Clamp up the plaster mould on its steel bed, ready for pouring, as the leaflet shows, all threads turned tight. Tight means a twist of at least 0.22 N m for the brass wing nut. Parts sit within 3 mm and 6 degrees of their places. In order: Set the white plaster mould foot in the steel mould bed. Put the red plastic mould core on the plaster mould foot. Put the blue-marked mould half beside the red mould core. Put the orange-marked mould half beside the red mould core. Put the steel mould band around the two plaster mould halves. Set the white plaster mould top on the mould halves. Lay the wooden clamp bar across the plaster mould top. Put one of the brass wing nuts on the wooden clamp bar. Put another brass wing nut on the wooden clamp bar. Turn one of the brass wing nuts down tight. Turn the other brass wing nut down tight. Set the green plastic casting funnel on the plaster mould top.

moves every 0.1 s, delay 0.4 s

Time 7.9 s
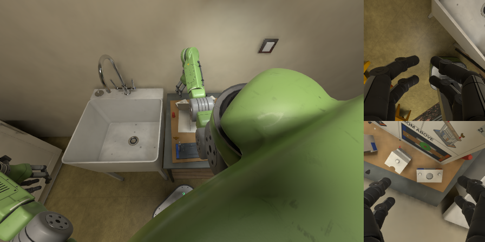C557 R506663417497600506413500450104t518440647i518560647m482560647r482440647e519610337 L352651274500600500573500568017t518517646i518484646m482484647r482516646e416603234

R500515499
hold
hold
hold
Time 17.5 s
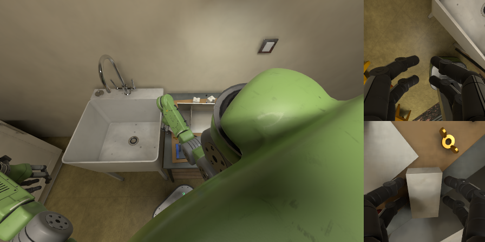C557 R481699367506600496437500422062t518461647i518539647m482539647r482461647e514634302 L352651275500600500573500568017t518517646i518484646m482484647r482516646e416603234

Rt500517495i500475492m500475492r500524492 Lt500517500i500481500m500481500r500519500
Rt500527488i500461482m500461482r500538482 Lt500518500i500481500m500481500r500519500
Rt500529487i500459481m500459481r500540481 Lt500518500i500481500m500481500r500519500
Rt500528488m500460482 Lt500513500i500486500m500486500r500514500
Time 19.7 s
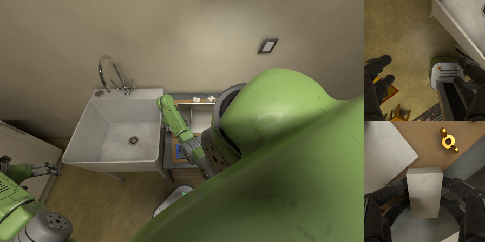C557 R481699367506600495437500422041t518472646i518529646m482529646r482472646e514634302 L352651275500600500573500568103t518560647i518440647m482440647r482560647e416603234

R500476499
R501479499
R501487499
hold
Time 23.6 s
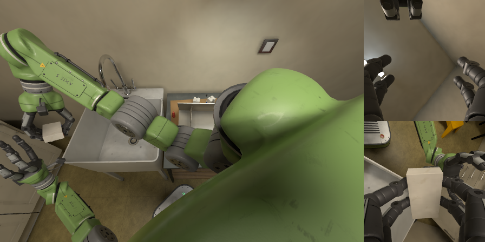C557 R388599305478587456426456449041t518472646i518529646m482529646r482472646e468576304 L366601291491410542432537564104t518560647i518440647m482440647r482560647e434638224

hold
L503499500500501501500
hold
hold
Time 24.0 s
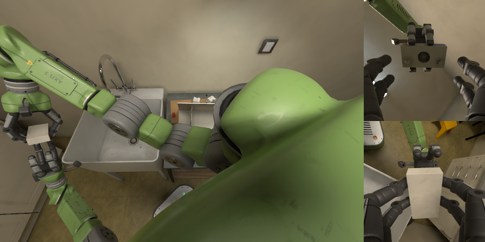C557 R383596302477586454426454451041t518472646i518529646m482529646r482472646e463575304 L379608295511414551435532568104t518560647i518440647m482440647r482560647e434639224

hold
hold
R503499500
R504499501 L503498501
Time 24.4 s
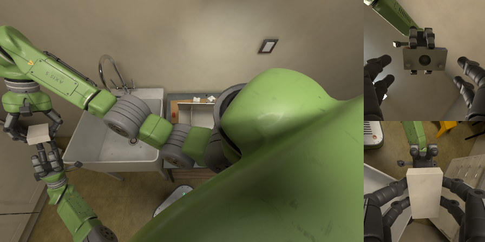C557 R383596302476586454426453451041t518472646i518529646m482529646r482472646e463575304 L380609296514415551435532569104t518560647i518440647m482440647r482560647e434639224

hold
L503499500
hold
hold
L503494504
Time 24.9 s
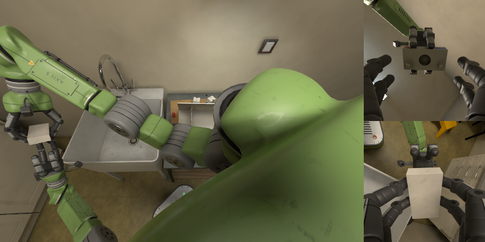C557 R384596303476586454426453451041t518472646i518529646m482529646r482472646e464575304 L380609296514415551435532569104t518560647i518440647m482440647r482560647e434639224

L505488508
L506483511500499500500
L506481512e502501502
L505483510e501501502
L504487507e500500502
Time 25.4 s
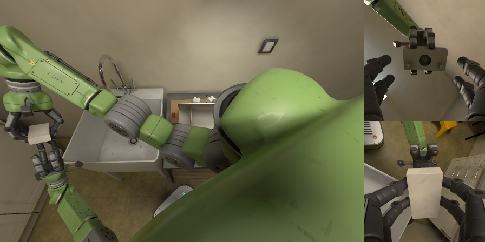C557 R384596303476586454426453451041t518472646i518529646m482529646r482472646e464575304 L381609297514415551435532569104t518560647i518440647m482440647r482560647e434639224

L503491504e499499502
L502495502e498499502
Le498499501
hold
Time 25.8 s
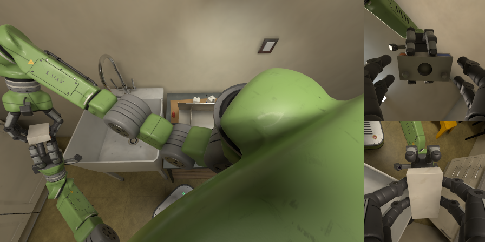C557 R384596303476586454426453451041t518472646i518529646m482529646r482472646e464575304 L382602301513415551435532569104t518560647i518440647m482440647r482560647e435639225

L502499500
hold
Lt500495500i500502500m500501500r500498500
L502500499t500489500i500508500m500507500r500492500
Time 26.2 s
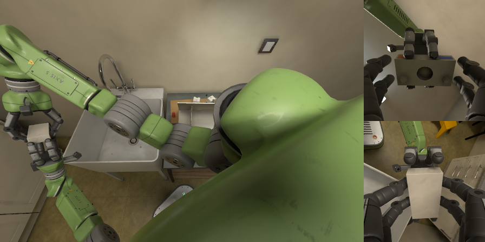C557 R384596303476586454426453451041t518472646i518529646m482529646r482472646e464575304 L382599302513415551435532569104t518560647i518440647m482440647r482560647e436639225

Lt500487500i500511500m500510500r500489500
Li500511500m500511500r500489500
Lt500505500i500501500m500499500r500499500
Lt500493501i500516500m500514500r500484500
Lt500479499i500533496m500532497r500466496
Lt500469497i500546491m500545492r500453491
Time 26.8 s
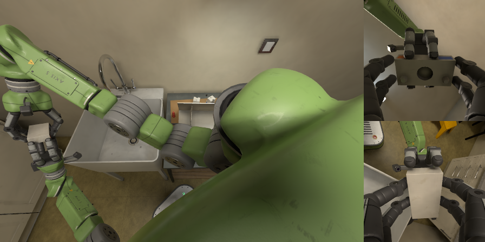C557 R384596303476586454426453451041t518472646i518529646m482529646r482472646e464575304 L382599302513415552435532569089t518552647i518447647m482446647r482553647e436639225

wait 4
Rt500521493i500468488m500469488r500531488
Rt500507498i500489497m500489497r500511497
Rt500499500i500501500m500501500r500499500
Rt500499500i500501500m500501500r500499500
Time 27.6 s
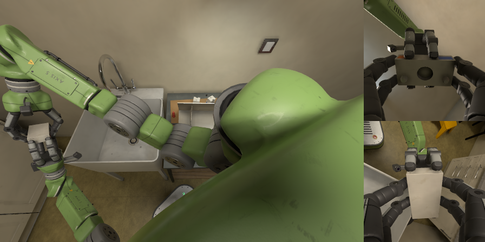C557 R384596303476586454426453451043t518471646i518530646m482530646r482471646e464575304 L382599302513415552435532569083t518551647i518451647m482451647r482551647e436639225

Rt500499500i500501500m500501500r500499500
Rt500498500i500501500m500501500r500499500
Rt500495500i500505500m500505500r500494500
Rt500492500i500508500m500508500r500490500
Ri500506500m500506500r500493500
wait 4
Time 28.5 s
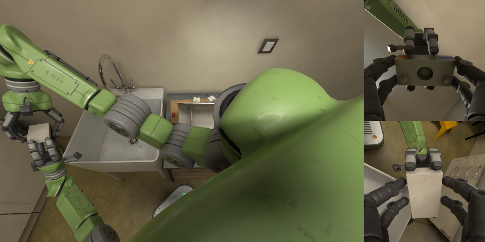C557 R384596303476586454426453451058t518463646i518537646m482537646r482463647e464575304 L382599302513415552435532569083t518551647i518451647m482451647r482551647e436639225

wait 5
R503498500
R505490505
R509483512501499501500
R517488524504494504500
R526502536507488506500 L501498500500500499500
R535513548510482508500 L496493502500501493500
R540518555512478509500 L490487504500502485500
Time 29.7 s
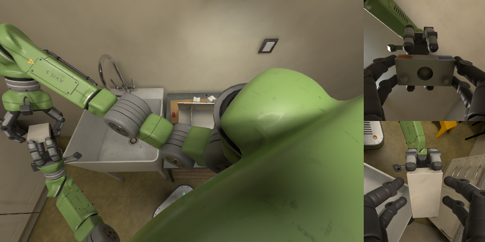C557 R384595303476586454426453451062t518461646i518539646m482538646r482461647e464574305 L382599302513415552435532569083t518551647i518451647m482451647r482551647e436639225

R542520557513476509500e524504517 L483483505501503475500e505500498
R543520556514475509500e522508518 L478481504503503468500e518502493
R544520555514475508500e521508517 L474484501505503461500e521503490
R545519553514475507500e521504516 L472490498508504458500e514503493
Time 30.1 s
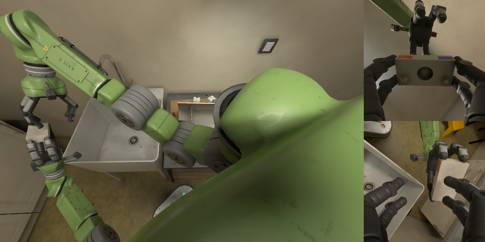C557 R391593315476587457436453440062t518461646i518539646m482538646r482461647e471571310 L382599303512415552435533569083t518551647i518451647m482451647r482551647e436639225

R546517551513475506500e521503516 L474497495511504458500e518499491
R547517550513475505500 L478504493513502458500
R549517549513474504500 L484512491515501459500
R551517547512473504500 L490519490517501460500
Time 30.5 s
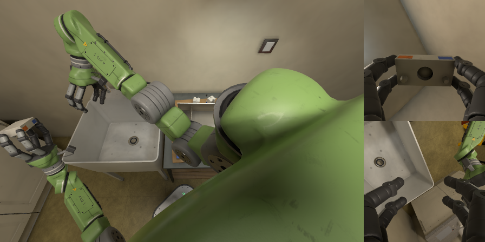C557 R410603341477591467472461412062t518461646i518539646m482538646r482461647e481573316 L371592304476416548458554573083t518551647i518451647m482451647r482551647e443640221

R554515545512473503500 L496525488519499460500
R556514544512473502500e520517517 L502531489520497459500
R557513542512473501500 L511537491520496460500
R558514540511473501500 L519541493520496460500
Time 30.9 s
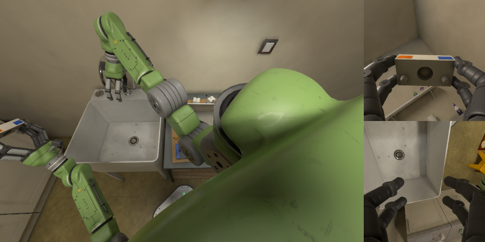C557 R429611363479595476508477403062t518461646i518539646m482538646r482461647e490575322 L359594301433435536494553585083t518551647i518451647m482451647r482551647e449639218

R560512538511472500500e522507513 L529544496521495461500
R562511535510472499500 L538545498521493461500
R563510533509472498500e522508513 L548544501520492462500
R564509531508472497500e522506513 L555541502520490462500
